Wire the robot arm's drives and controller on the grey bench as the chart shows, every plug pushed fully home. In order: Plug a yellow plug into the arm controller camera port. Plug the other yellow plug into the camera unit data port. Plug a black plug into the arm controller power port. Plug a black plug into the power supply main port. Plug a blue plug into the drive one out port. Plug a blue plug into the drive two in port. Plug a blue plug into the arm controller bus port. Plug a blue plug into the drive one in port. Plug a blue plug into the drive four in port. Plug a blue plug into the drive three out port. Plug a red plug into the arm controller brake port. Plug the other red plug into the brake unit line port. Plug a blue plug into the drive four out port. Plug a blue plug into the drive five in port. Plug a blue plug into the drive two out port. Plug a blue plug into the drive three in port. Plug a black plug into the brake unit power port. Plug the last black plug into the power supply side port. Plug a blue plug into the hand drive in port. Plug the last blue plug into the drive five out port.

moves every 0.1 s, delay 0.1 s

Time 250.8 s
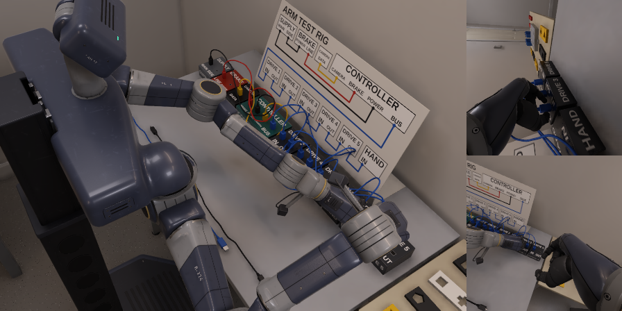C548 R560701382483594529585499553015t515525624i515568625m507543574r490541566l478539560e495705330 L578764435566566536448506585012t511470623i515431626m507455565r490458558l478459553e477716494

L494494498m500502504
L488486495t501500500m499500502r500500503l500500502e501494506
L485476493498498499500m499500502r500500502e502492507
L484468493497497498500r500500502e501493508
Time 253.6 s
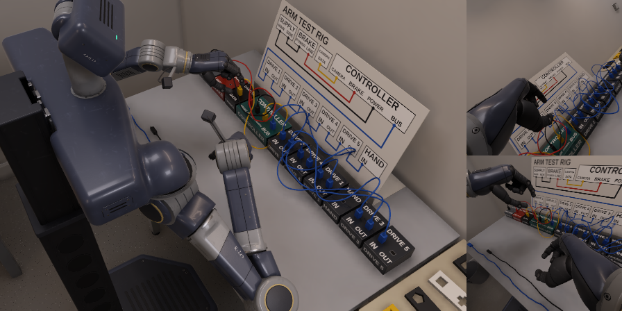C548 R485732463449578536568512572015t515525624i515568625m507543574r490541566l478539560e514728358 L495715510561579498421561495015t515474624i516432625m506456574r490460566l479461559e389735543

R466513535504503502500 L466491539489494509500
R466513535503505501500 L466490538489494509500
R466514535502506500500 L466490539490495510500
R467514535502505499500e493515563 L466491539490495510500e476480494
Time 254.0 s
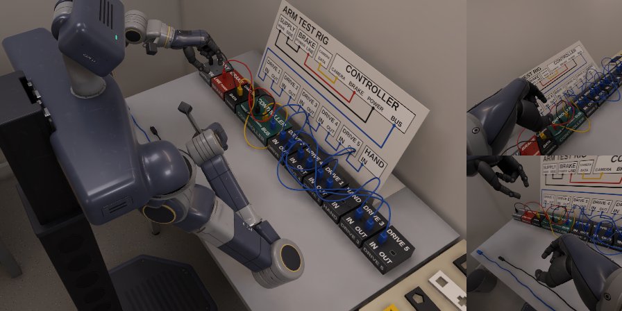C548 R469738479448574542572510569015t515525624i515568625m507543574r490541566l478539560e519736382 L479711528551586489415548478015t515474624i516432625m506456574r490460566l479461559e369725540

R466513535502505499500e488512561 L467491538491494510500
R465513534502506499500e482510559 L467490538491494510500e493489500
R465514534502506498500e478507554 L467489538492494511500e506500506
R466514534502505498500e475505548 L467491538492493511500e506495507
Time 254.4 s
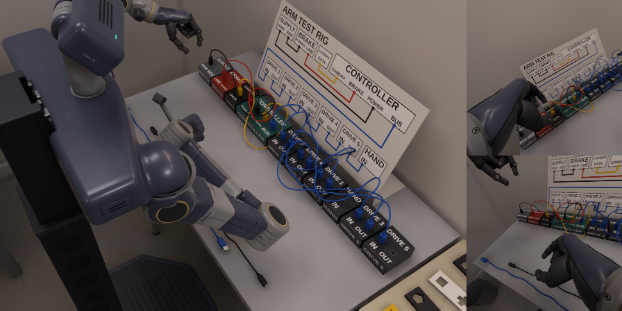C548 R454744495453574548577508563015t515525624i515568625m507543574r490541566l478539560e514742410 L464707545538590481411530465015t515474624i516432625m506456574r490460566l479461559e361718538

R468516532502505498500e474503542 L468492538493493511500e497483506
R470517530502505499500e475501536 L467491538493493511500e494474506
R475522526502505499500e477502526 L467490538494492512500e494472506
R481528521502505498500e480504516 L468490537494492511500e496471506
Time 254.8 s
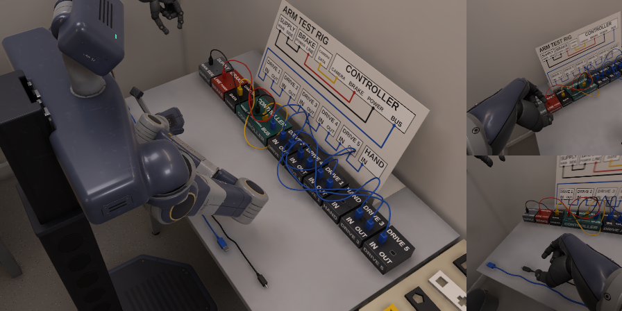C548 R440752510459574553582504557015t515525624i515568625m507543574r490541566l478539560e503743430 L449703563526593474413511453015t515474624i516432625m506456574r490460566l479461559e360712540

R486533516501504498500e483506508 L478493525496495508500
R490536514501503499500e487506502 L491497509
R495526508
R498510502
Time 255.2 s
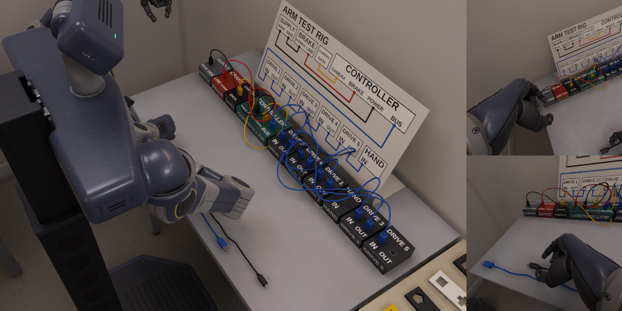C548 R435767518464574556585502553015t515525624i515568625m507543574r490541566l478539560e495745434 L441701572519594470415500447015t515474624i516432625m506456574r490460566l479461559e359703542

R500501499
hold
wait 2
L500499498
R501499498 L501500497
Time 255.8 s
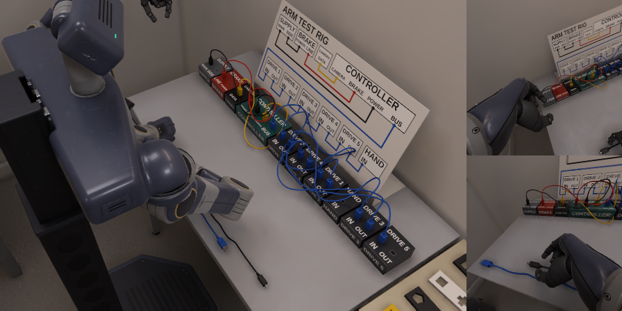C548 R435768518464574556585502553015t515525624i515568625m507543574r490541566l478539560e494746434 L441701572518594471415500447015t515474624i516432625m506456574r490460566l479461559e359703542

hold
hold
R499501500 L500499498
R497505508500499500500t500502500i500497500l501500499
